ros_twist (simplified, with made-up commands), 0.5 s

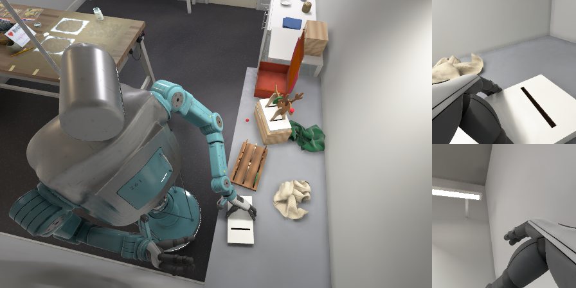R 390 -90 428, 72 69 4, 39 -45 80, 96, tips 15 -12 123, 21 106 124, 4 106 125. L 451 162 22, 25 -39 -88, -84 -54 1, 96, tips 16 20 120, 22 -113 121, 4 -112 123. Base. Camera 472 -92 1108, -28 42 -86, 82 58 1

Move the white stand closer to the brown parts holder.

right_twist: {linear: {x: 0.000, y: 0.000, z: 0.000}, angular: {x: 0.00, y: 0.00, z: 0.00}}
right_gripper: {position: 0.096}
right_thumb: {thumb_x: 0.000, thumb_y: 0.000, thumb_z: 0.000}
right_index: {index_x: 0.000, index_y: 0.000, index_z: 0.000}
right_middle: {middle_x: 0.000, middle_y: 0.000, middle_z: 0.000}
left_twist: {linear: {x: 0.000, y: 0.001, z: 0.005}, angular: {x: 0.00, y: 0.00, z: 0.00}}
left_gripper: {position: 0.096}
left_thumb: {thumb_x: 0.000, thumb_y: 0.023, thumb_z: -0.012}
left_index: {index_x: 0.001, index_y: -0.026, index_z: -0.016}
left_middle: {middle_x: -0.001, middle_y: -0.023, middle_z: -0.014}
cmd_vel: {linear: {x: 0.000, y: 0.000}, angular: {z: 0.000}}
